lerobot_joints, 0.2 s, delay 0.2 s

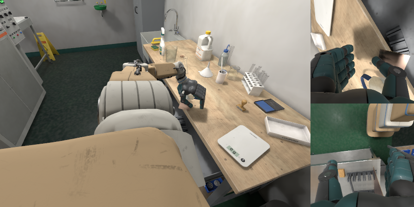R joints 6 64 142 -102 114 143, 289 -336 1108, 0 0 -100, 0 100 0, 156, tips 0 -96 181, 43 93 184, 14 93 184, -14 93 184, -43 93 184. L joints -7 70 55 -66 62 99, 397 706 955, 51 -29 -81, -70 41 -59, 56, tips 0 44 180, 43 -37 183, 14 -37 183, -14 -37 183, -43 -37 183. Torso joints 656. Camera 29 85 1561, 11 73 -67, 99 -16 0
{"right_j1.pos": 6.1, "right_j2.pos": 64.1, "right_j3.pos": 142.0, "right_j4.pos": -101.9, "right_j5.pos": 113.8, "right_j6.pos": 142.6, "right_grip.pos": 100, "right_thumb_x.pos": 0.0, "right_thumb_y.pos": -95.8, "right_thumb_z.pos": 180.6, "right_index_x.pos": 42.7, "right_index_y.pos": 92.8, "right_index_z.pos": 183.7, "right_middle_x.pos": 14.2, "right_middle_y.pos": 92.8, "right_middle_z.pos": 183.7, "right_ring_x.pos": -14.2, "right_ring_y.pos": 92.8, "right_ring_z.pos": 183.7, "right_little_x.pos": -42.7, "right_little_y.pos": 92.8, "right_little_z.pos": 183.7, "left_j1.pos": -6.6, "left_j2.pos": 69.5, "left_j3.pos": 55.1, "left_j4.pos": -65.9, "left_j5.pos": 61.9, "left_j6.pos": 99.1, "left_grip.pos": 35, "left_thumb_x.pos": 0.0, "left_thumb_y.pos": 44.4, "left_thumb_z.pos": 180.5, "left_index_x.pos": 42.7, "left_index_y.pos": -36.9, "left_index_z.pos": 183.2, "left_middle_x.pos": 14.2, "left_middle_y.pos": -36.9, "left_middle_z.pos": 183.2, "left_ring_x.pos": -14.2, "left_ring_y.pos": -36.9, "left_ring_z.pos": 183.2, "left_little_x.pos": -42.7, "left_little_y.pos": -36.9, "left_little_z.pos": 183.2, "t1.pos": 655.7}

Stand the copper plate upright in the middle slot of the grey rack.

{"right_j1.pos": 5.9, "right_j2.pos": 64.5, "right_j3.pos": 142.0, "right_j4.pos": -101.8, "right_j5.pos": 113.3, "right_j6.pos": 142.6, "right_grip.pos": 100, "right_thumb_x.pos": 0.0, "right_thumb_y.pos": -95.8, "right_thumb_z.pos": 180.6, "right_index_x.pos": 42.7, "right_index_y.pos": 92.8, "right_index_z.pos": 183.7, "right_middle_x.pos": 14.2, "right_middle_y.pos": 92.8, "right_middle_z.pos": 183.7, "right_ring_x.pos": -14.2, "right_ring_y.pos": 92.8, "right_ring_z.pos": 183.7, "right_little_x.pos": -42.7, "right_little_y.pos": 92.8, "right_little_z.pos": 183.7, "left_j1.pos": -18.4, "left_j2.pos": 71.4, "left_j3.pos": 57.9, "left_j4.pos": -45.0, "left_j5.pos": 53.7, "left_j6.pos": 90.0, "left_grip.pos": 21, "left_thumb_x.pos": 0.0, "left_thumb_y.pos": 32.5, "left_thumb_z.pos": 179.5, "left_index_x.pos": 42.7, "left_index_y.pos": -26.0, "left_index_z.pos": 183.2, "left_middle_x.pos": 14.2, "left_middle_y.pos": -26.0, "left_middle_z.pos": 183.2, "left_ring_x.pos": -14.2, "left_ring_y.pos": -26.0, "left_ring_z.pos": 183.2, "left_little_x.pos": -42.7, "left_little_y.pos": -26.0, "left_little_z.pos": 183.2, "t1.pos": 655.8}
